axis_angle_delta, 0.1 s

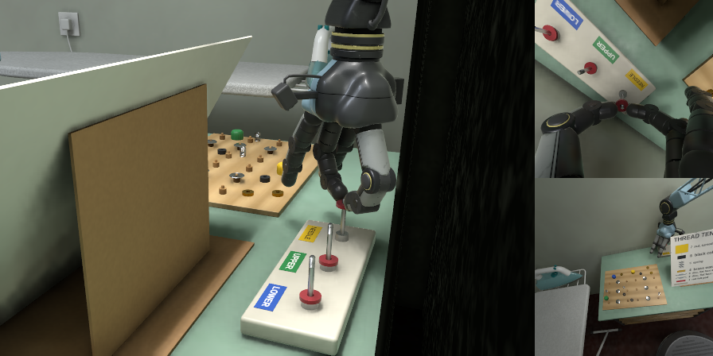R 803 42 833, 0 -1 -100, -57 82 -1, 12, tips 0 -22 159, 30 106 171, 0 14 160, -30 109 170. Camera 843 -566 1077, -21 92 -34, 97 23 2

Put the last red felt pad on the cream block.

position: 0.0 0.0 -0.6; gripper: 0.0; thumb: 0.0 0.3 -0.1; index: 0.0 0.0 0.0; middle: 0.0 -0.5 -0.2; ring: 0.0 0.5 -0.4
